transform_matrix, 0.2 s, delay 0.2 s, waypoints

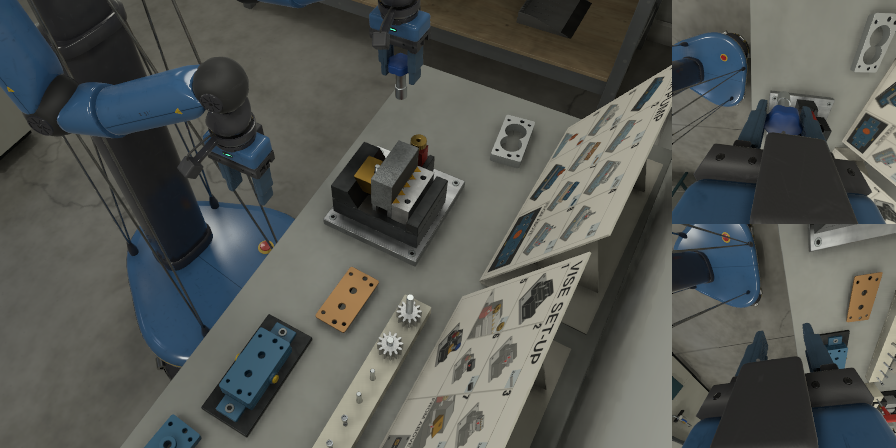R 403 -72 171, 1 0 -100, 99 15 1, 52. L 450 285 189, 5 1 -100, 99 10 5, 47. Base. Camera 953 -448 973, -40 41 -82, 77 63 -6
right matrix: -0.147 0.989 0.008 0.403 0.989 0.147 -0.001 -0.072 -0.002 0.008 -1.000 0.171; gripper: 0.052
left matrix: -0.100 0.994 0.051 0.450 0.995 0.099 0.012 0.285 0.006 0.052 -0.999 0.189; gripper: 0.047
base: 0.000 0.000 0.000

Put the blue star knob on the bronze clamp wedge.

right matrix: -0.147 0.989 0.000 0.403 0.989 0.147 0.004 -0.072 0.004 0.001 -1.000 0.171
left matrix: -0.825 0.564 0.039 0.502 0.564 0.826 -0.005 0.148 -0.035 0.018 -0.999 0.195; gripper: 0.037
